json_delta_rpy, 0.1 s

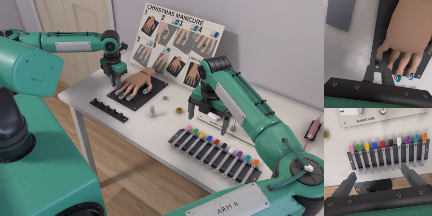R 579 -16 141, 0 1 -100, 28 -96 -1, 110. L 505 458 45, -1 0 -100, 26 -96 0, 16. Base. Camera 63 -448 793, 45 59 -67, 79 -61 0

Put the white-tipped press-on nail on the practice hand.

{"left": {"position": {"x": -0.1, "y": -0.5, "z": 1.1}}}
